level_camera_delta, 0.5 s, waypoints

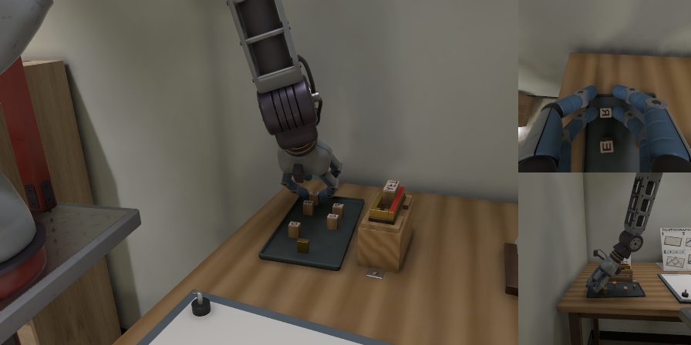R 91 326 787, 23 77 60, 93 1 -36, 20, tips 18 -18 147, 18 18 146, -18 18 146, -18 -18 146. Base. Camera 1148, -2 35 94, 100 6 0

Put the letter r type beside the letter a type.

R500500500500500500484t500509500i500492500m500499500r500502500 B500500500
